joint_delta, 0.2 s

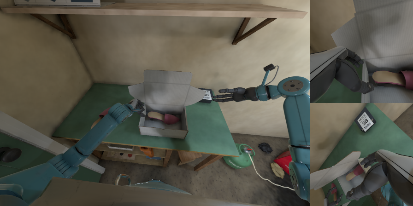R joints 33 38 -2 92 78 -91 93, 514 -264 1125, 10 98 -20, 45 -22 -86, 86, tips 15 -4 124, 21 98 125, 4 97 125. L joints 18 23 -32 111 5 -67 71, 502 127 968, 23 -43 -87, -93 -36 -7, 63, tips 15 -7 124, 21 -86 126, 4 -86 125. Torso joints 420. Base. Head 6 48. Camera 113 8 1475, 67 7 -74, 10 -99 0

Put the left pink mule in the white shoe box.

R500500500501500500501501t500500500i500500500m500500500 L460509552541454449557501t500500500m500500500 B500500500 E501500
